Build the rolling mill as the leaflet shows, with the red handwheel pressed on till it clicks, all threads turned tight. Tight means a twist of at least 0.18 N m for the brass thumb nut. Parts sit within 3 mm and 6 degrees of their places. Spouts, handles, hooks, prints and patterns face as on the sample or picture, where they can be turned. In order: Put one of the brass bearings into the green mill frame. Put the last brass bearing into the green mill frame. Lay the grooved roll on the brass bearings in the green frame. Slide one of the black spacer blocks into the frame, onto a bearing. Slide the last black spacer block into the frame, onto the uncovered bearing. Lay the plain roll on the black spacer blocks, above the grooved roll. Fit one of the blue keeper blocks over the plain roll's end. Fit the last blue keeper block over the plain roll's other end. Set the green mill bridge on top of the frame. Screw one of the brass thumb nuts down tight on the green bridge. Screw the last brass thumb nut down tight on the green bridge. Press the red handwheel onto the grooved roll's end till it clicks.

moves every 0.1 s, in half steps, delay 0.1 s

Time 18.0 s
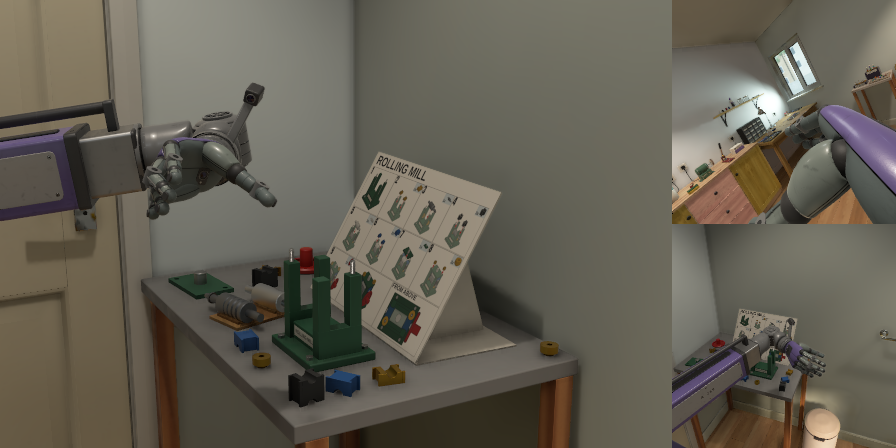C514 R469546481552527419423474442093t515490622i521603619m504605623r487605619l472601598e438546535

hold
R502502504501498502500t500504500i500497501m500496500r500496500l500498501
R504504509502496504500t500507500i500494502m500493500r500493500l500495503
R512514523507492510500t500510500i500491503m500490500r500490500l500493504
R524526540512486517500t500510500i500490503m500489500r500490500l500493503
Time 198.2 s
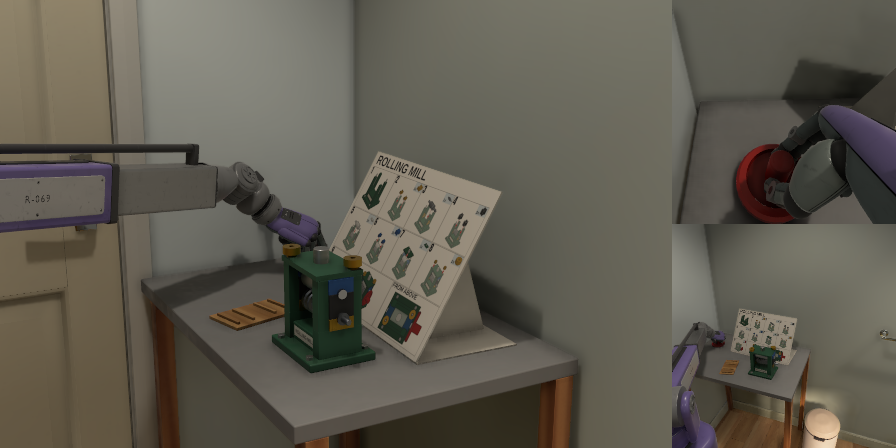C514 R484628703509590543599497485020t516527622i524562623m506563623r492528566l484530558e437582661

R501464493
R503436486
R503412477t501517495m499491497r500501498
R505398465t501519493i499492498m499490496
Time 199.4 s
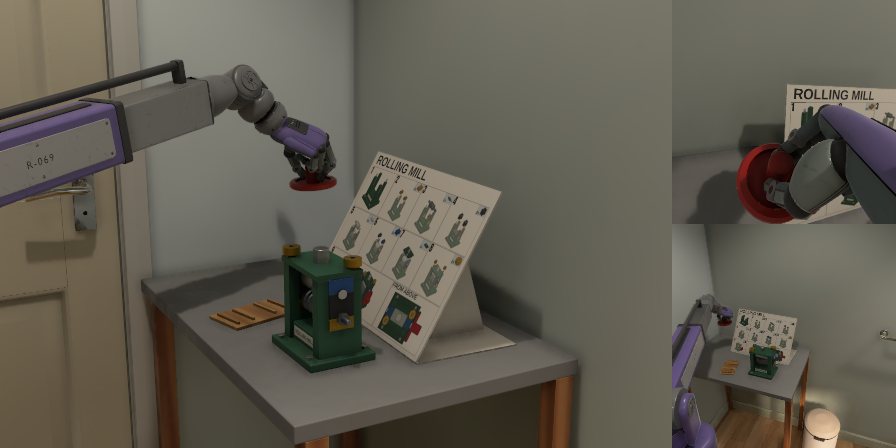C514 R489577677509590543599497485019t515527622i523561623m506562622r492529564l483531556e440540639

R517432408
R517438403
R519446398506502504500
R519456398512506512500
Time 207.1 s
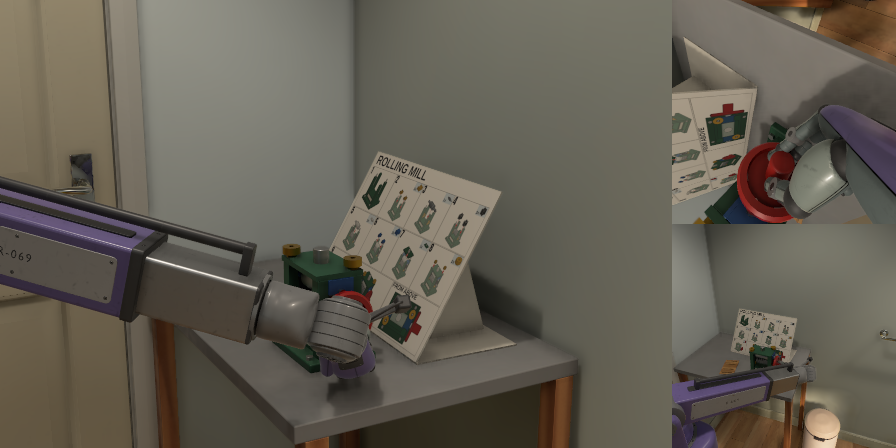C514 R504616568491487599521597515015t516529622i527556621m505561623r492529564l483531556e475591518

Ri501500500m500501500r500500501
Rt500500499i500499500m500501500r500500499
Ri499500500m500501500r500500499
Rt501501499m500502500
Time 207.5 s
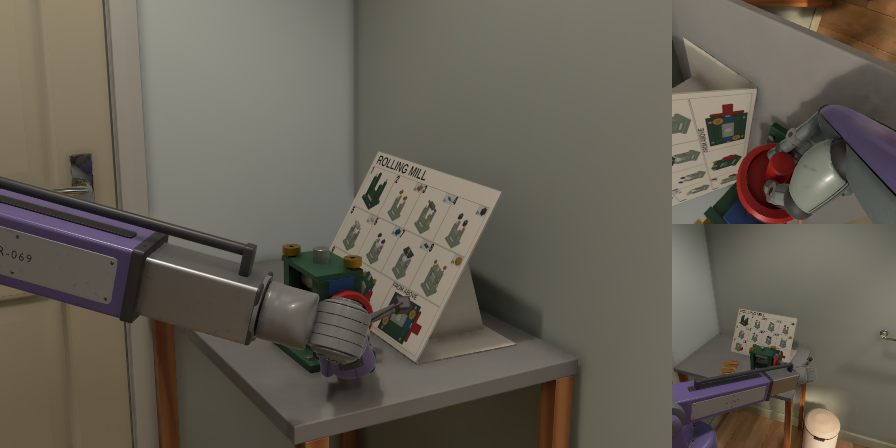C514 R504616569491486599521597515020t515525622i528559622m505562623r493529565l484531557e475591518

Rt501498499i499503500m500506500r499500500l500500501
R499498498t501496500i497508501m501511500r499501506l500499505
R504498489t500494500i498513500m501515500r499501507l499500508
R510498478t500493501i498515500m501513500r500501504l499500505
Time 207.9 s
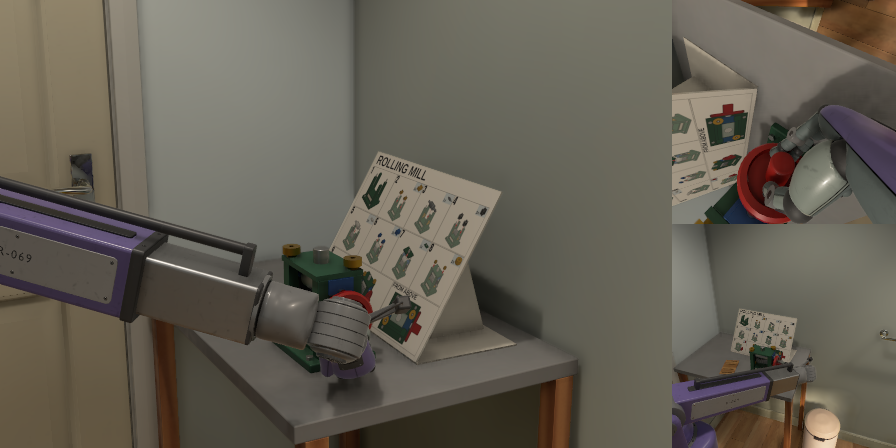C514 R505616568491487599521597515030t516522621i526565623m505571623r492529569l483530560e475591518

R519496459t500492500i498512499m501510500r500501503l499502508
R527494442i499507500m501505500r500501503
R532482438t500498500m500501500l500501506
R529464442t499501500m500498500r499501503l500501502
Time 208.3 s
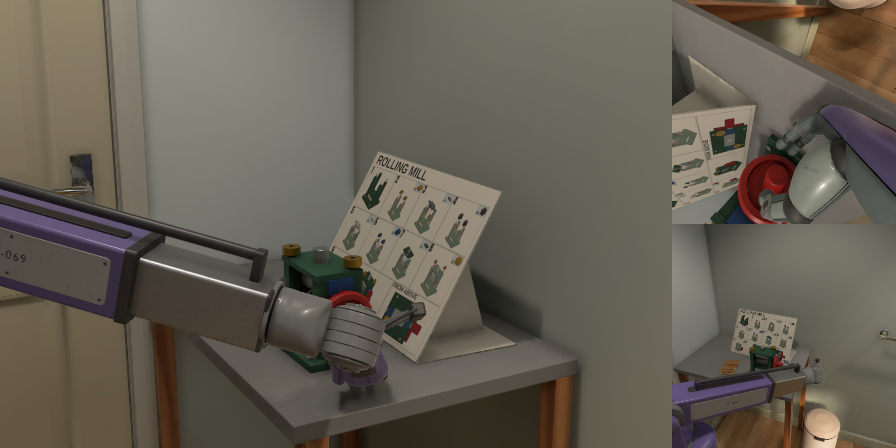C514 R509615559491487599521597515051t515514622i524579623m506582623r492531575l482532568e479591511

R518446462l501501502
R509436481t500501500m500498500r500500502
R501446493
R499464498
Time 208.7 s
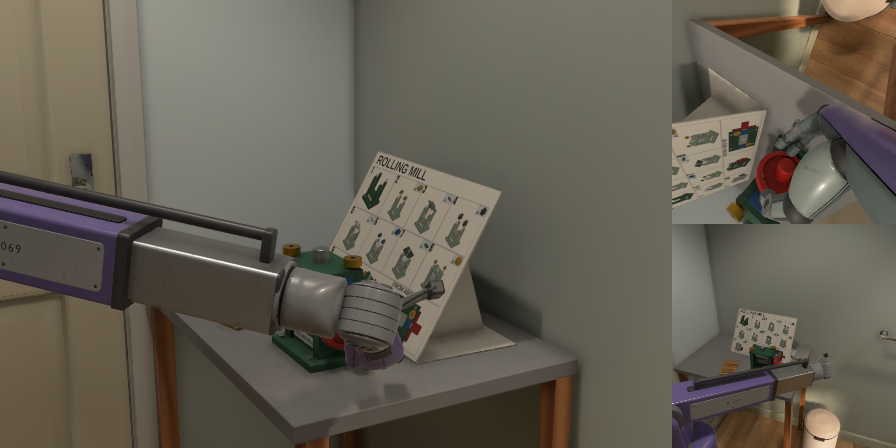C514 R513604552491487599521597515049t515515622i524580623m506580623r491531578l482532570e484582504

R498482501
hold
hold
hold
R499498498
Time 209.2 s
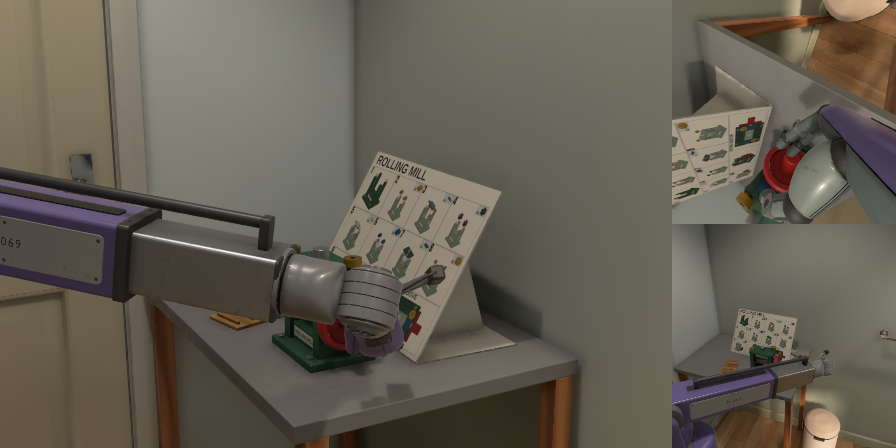C514 R513601552491487599521597515049t515516622i524580623m506580623r492531578l482532570e484578504

hold
hold
hold
hold
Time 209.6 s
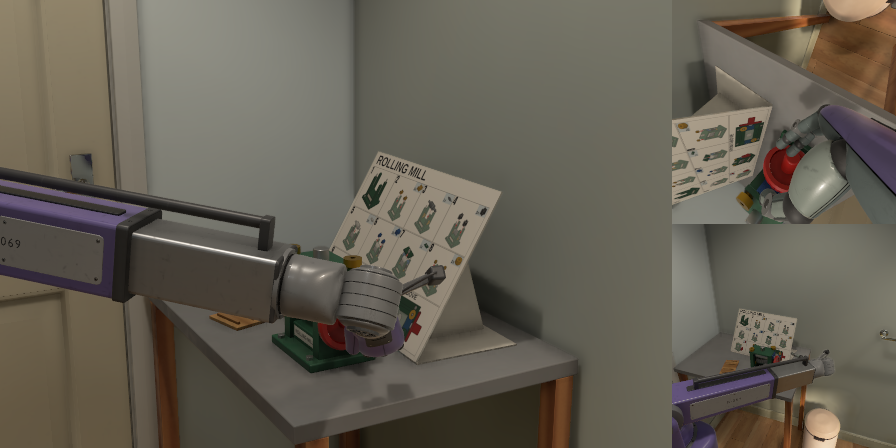C514 R513601552491487599521597515049t515516622i524580623m506580623r492531578l482532570e484578504

hold
hold
hold
hold
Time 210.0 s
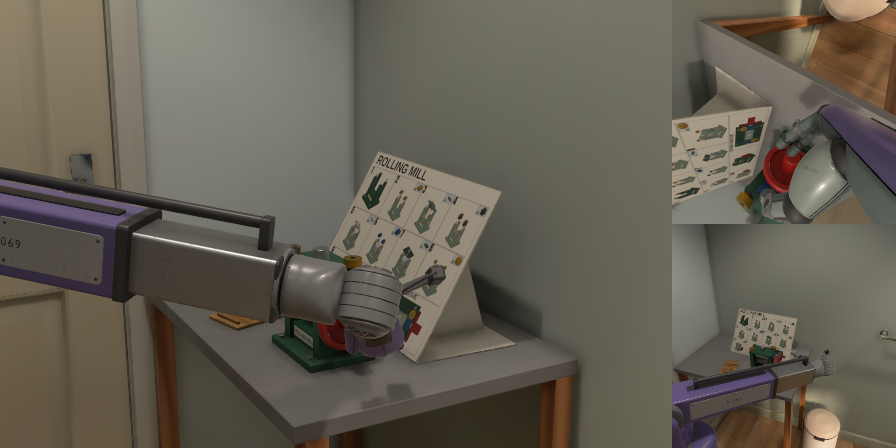C514 R513601552491487599521596515049t515516622i524580623m506580623r492531578l482532570e484578504

done
